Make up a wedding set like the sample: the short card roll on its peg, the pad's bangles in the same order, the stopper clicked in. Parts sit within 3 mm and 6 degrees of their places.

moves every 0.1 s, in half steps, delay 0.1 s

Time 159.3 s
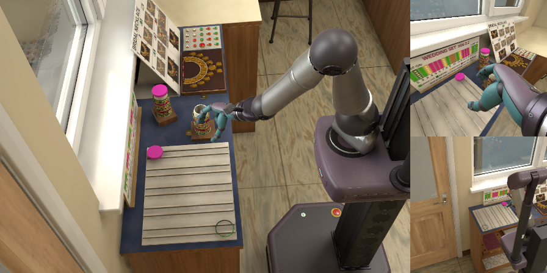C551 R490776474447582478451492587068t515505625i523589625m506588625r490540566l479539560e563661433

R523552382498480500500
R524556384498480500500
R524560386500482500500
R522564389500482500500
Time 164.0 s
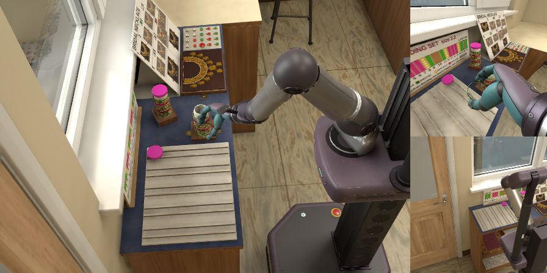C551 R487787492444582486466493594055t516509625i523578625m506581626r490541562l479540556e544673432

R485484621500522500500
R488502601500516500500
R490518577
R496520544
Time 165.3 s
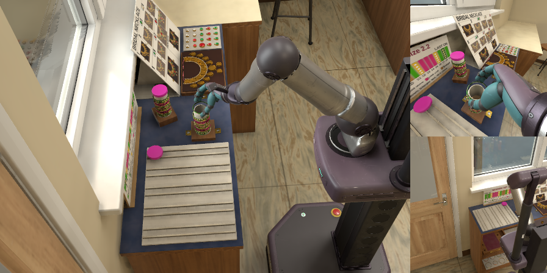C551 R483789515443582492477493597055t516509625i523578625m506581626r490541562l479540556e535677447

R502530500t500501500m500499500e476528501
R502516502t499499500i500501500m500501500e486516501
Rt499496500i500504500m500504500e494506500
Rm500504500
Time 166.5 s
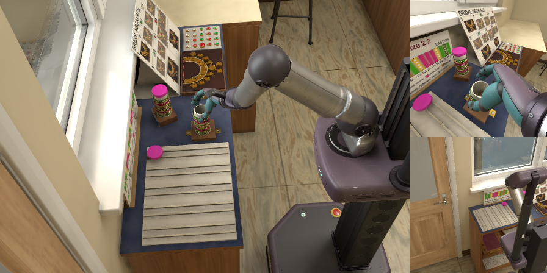C551 R479793513443582491475493597067t515506625i523588625m506588625r490541565l479539558e532681446

R401502442500476500500
R398514440500474500500
R400526440500474502500
R405536441500474502500
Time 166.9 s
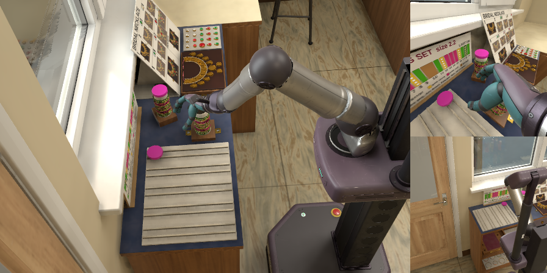C551 R463792503445582484462493592067t515506625i523588625m506588625r490540566l479539559e532681445

R411550447500476502500e456556500
R421560452500478500500e454564503
R444566467500482500500e456566502
R467562480500486500500e464556504
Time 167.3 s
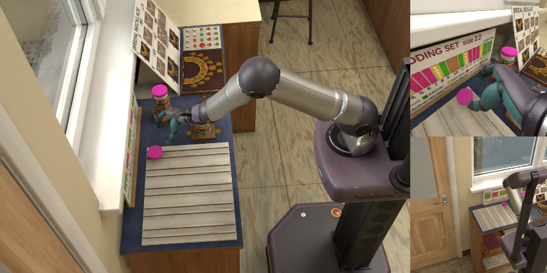C551 R447800493448582476449493586067t515506625i523588625m506588625r490540566l479539559e525690445

R487542491e476540503
Re488520501
R502504500
hold
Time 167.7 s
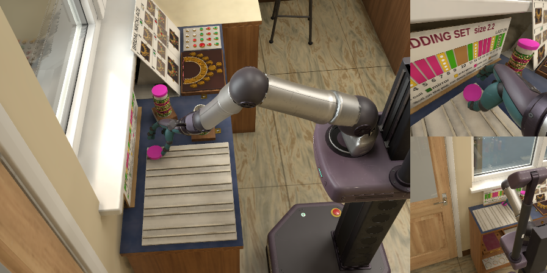C551 R443808490450582473444493582067t515506625i523588625m506588625r490540566l479539559e520697446

hold
R488510495
R477520487
R477534487
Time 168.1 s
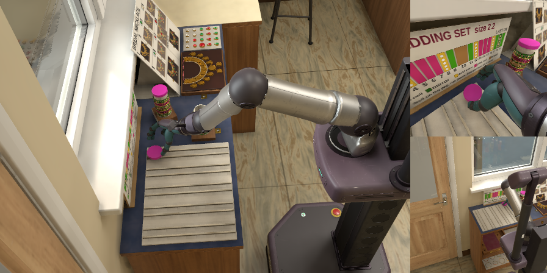C551 R442809490450582473444493583067t515506625i523588625m506588625r490540566l479539559e520698446

R487538491t500504500i500494500m500494500
R496530498t500510500i500489500m500489500
R500516500t500501500i500499500m500499500
Rt500505500i500499500m500498500r500501498l500500499
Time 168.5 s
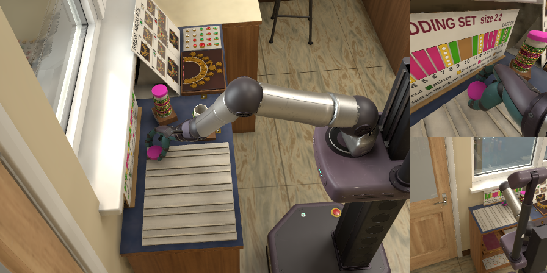C551 R439815488450582473444493582055t516511625i523580626m506581626r490540566l479539559e517704444

Rt500505499i500499499m500498499r500500497l501500497
hold
Rt500505499i500497500m500496499r500500497
Rt499505500i500498501m500495500r500500497l500500498
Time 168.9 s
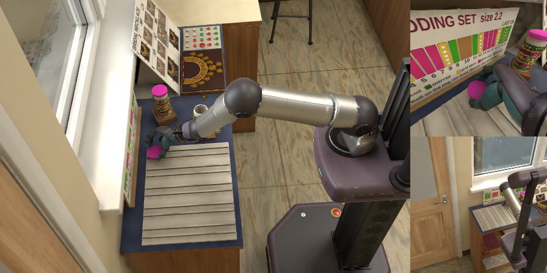C551 R439816488450582473444493582053t516513624i523579625m506582625r490540563l479539557e517705444

R502494502
R510476505i500498500m500494500r500501498l500501498
R521452513500502500500t500506500m500494499
R543432524500508500500
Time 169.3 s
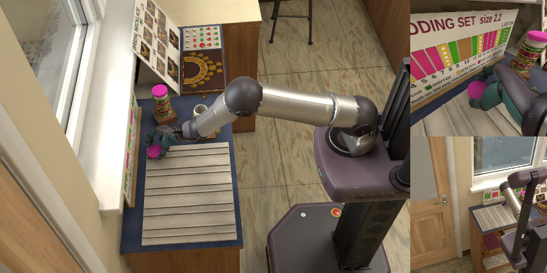C551 R440814489450582473444493583051t515513625i523577625m506581626r491540560l479540554e517704444

R564422536500514500500
R581420544500520500500
R587422547500522500500
R589424549500524500500
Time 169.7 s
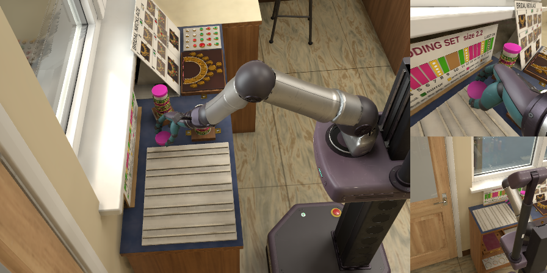C551 R450801495447582477451493587051t515513625i523577625m506581626r491541560l479540554e523692445

R589426551500524500500e554436491
R591430551500524500500
R591434551500522500500
R595442553500522500500
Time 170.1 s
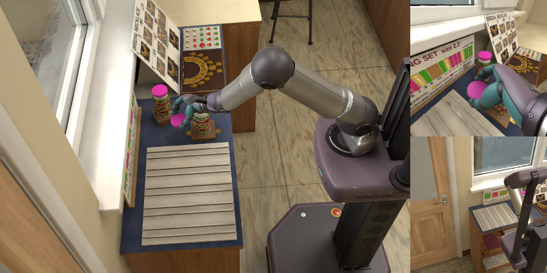C551 R465788504445582485464493593051t515513625i523577625m506581626r491541560l479540554e533680444

R593452555500522500500
R579482546500518500500
R558508535500512500500
R533518518
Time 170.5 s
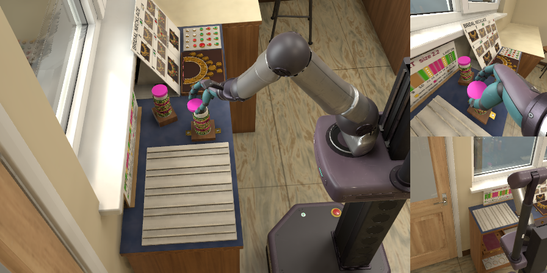C551 R480782513443582492476493597051t515513625i523577625m506581626r491541560l479540554e542672445

hold
hold
hold
hold
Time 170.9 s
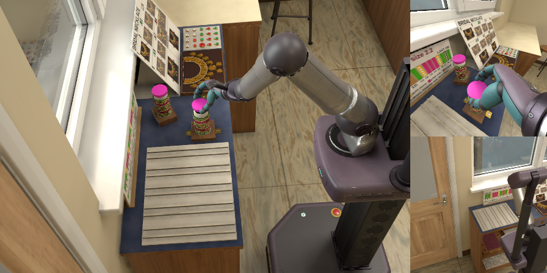C551 R483784514443582493477492597051t515513625i523577625m506581626r491541560l479540554e540672447

R502508504
R502516504
R502524504
R500522502t501505500m500496499
R500516500t500502500m500499500
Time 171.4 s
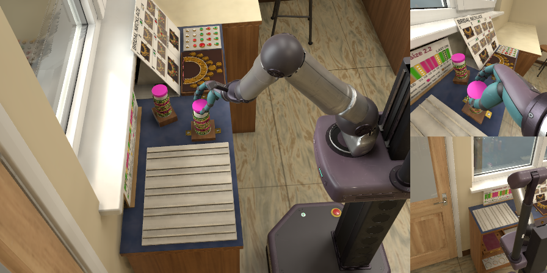C551 R483786515443582493477492597051t515513625i523577625m506581626r491541560l479540554e538674447

R502508500t500499500i500501500m500501500e490512495
Rt500497500i500504500m500503500
Rt500495500i500506500m500505500
R502500500t500493500i500509500m500507500r500500502l500500502
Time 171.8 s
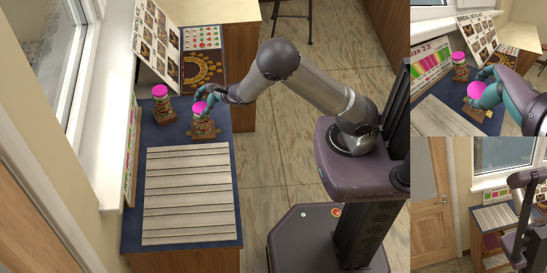C551 R483788515443582493477492597054t516511625i523578625m506583626r491541560l479540554e536676447

Rt499496500m500503500l500499504
Rl500499504
Rr499500502l500499503
hold
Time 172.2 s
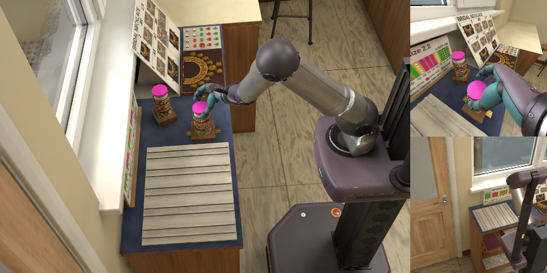C551 R483788515443582493477492597066t515506625i523587625m506588626r491541562l479540557e536676447

Rr500500502l500500501
Rr500500502
Rr500500502
Rr500500502l501500501
R502496502
R502486502
R502474504
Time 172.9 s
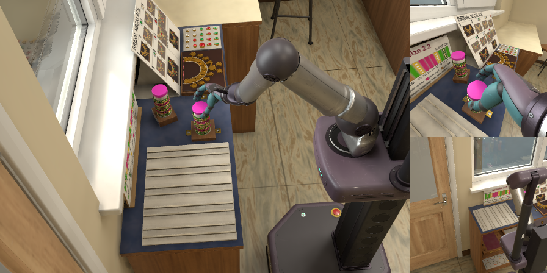C551 R483788515443582493477492597066t515506625i523587625m506587626r490541566l479539560e536676447

R501466510
R497468522
R494478542
R493490556
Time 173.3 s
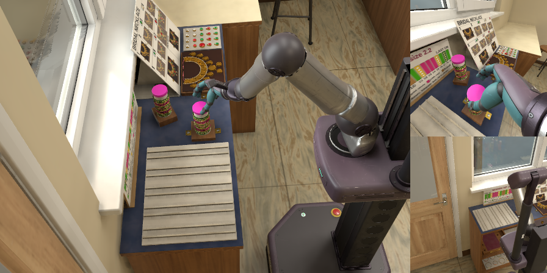C551 R482784516443582493477492597066t515506625i523587625m506587626r490541566l479539560e540673448

R495502554
R496510540
R499518522
R501520510
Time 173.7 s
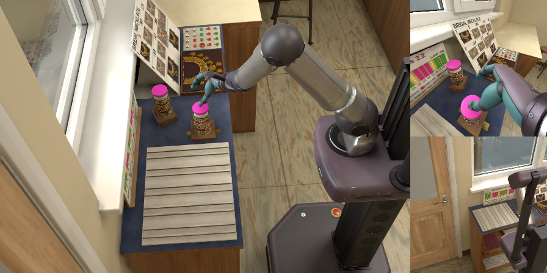C551 R481783525443582493477493597066t515506625i523587625m506587626r490541566l479539560e539673455

R502522502
R502522500
R500528498
R498532498t496501499
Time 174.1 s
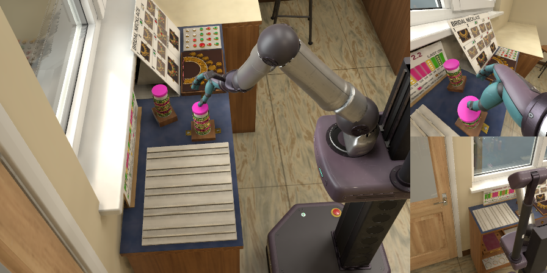C551 R481785526443582492477493597067t518506625i523587625m506587626r490541566l479539560e537675458

hold
Rt492502500
R494524494t490503500
Rt488503500
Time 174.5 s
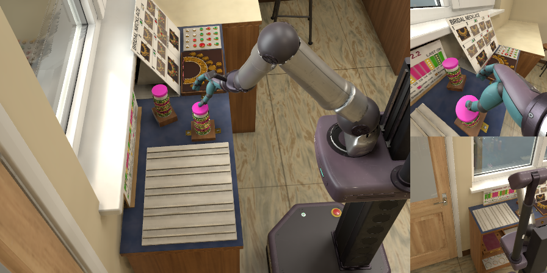C551 R482787527442581491476494597067t522505624i523587625m506587626r490541566l479539560e537675460

Rt487503500
R494518496t485498500i500505500m500505499
R496490496t484497500e496500470
R502458498t484496500m500504500e526476470
R524426501t485496500i500502500e561450475
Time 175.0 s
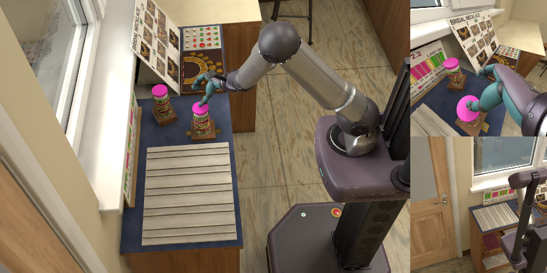C551 R482786526443581490476495597071t518505624i523591625m506591625r490541566l479539560e538675460

R554406503t497497500e593430487
R586416505t507499501e604430498
R606438504t510500500e600440504
R602464502e585456507
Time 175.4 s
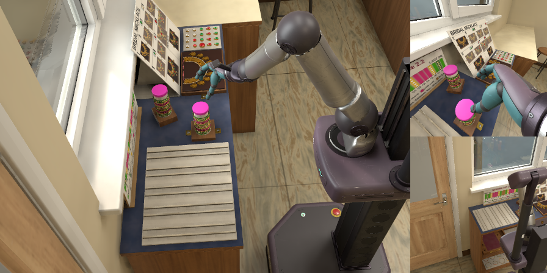C551 R488773526443582493477493597077t507501624i524592625m506592626r490541566l479539560e551665457

R586478501e567470508
R556490501
hold
hold
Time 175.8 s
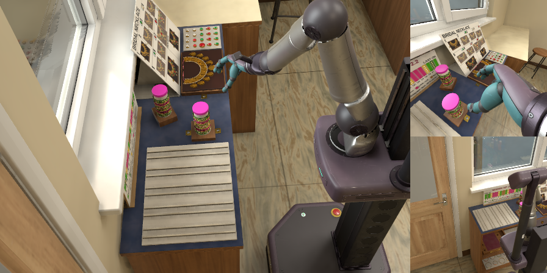C551 R504768527443582493477492597076t514501624i523592625m506592626r490541566l479539560e564658458

hold
hold
hold
hold
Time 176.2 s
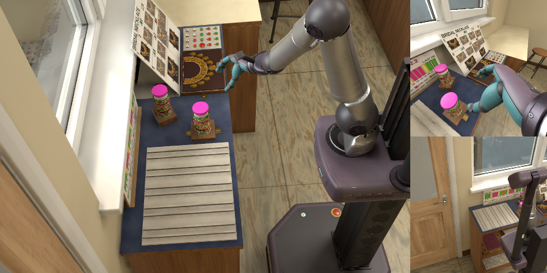C551 R504768527443582493477492597076t515501624i523592625m506592626r490541566l479539560e564658458

hold
hold
hold
hold
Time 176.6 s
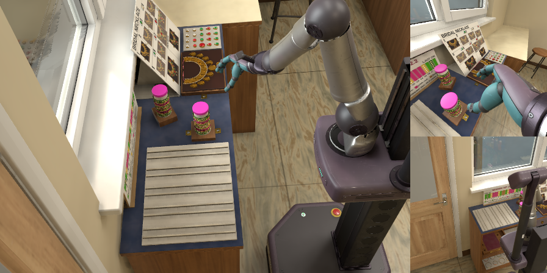C551 R504768527443582493477492597076t515501624i523592625m506592626r490541566l479539560e564658458

hold
hold
hold
hold
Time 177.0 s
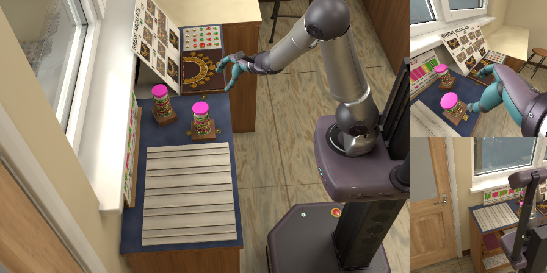C551 R504768527443582493477492597076t515501624i523592625m506592626r490541566l479539560e564658458

done
